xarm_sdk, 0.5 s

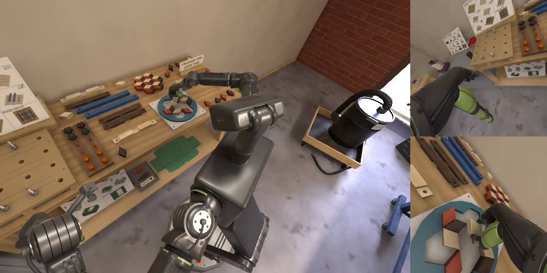R 541 -376 75, -1 0 -100, 100 8 -1, 17, tips 15 25 124, 15 69 125, 7 45 63, -10 42 56, -22 42 51. L 332 428 284, 1 1 -100, -97 -26 -1, 96, tips 15 12 123, 21 -106 124, 4 -106 125, -13 -107 122, -28 -104 102. Base. Camera 11 356 889, 22 -58 -79, -85 -51 14
right.set_servo_cartesian([541.4, -375.8, 75.4, -179.7, 0.0, 94.6])
right.set_gripper_position(154)
right.move_thumb(15.3, 24.5, 124.2)
right.move_index(15.2, 68.7, 124.9)
right.move_middle(6.6, 45.1, 62.9)
right.move_ring(-10.4, 42.4, 55.9)
right.move_little(-21.9, 41.6, 51.1)
left.set_servo_cartesian([332.0, 427.5, 284.0, -179.6, 0.2, -75.2])
left.set_gripper_position(850)
left.move_thumb(15.1, 12.0, 123.1)
left.move_index(21.1, -105.6, 124.2)
left.move_middle(4.0, -106.2, 125.3)
left.move_ring(-12.6, -106.9, 121.5)
left.move_little(-28.1, -104.4, 102.2)
base.move(0.0, 0.0, 0.0)

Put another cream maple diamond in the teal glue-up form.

right.set_servo_cartesian([545.0, -391.5, 73.7, -179.9, 0.3, 102.9])
right.set_gripper_position(20)
right.move_thumb(15.6, 35.4, 121.4)
right.move_index(16.8, 56.7, 121.9)
right.move_middle(6.7, 44.4, 62.7)
right.move_ring(-10.7, 42.7, 55.5)
right.move_little(-21.2, 41.1, 51.6)
left.set_servo_cartesian([332.0, 427.7, 283.9, -179.6, 0.1, -75.2])
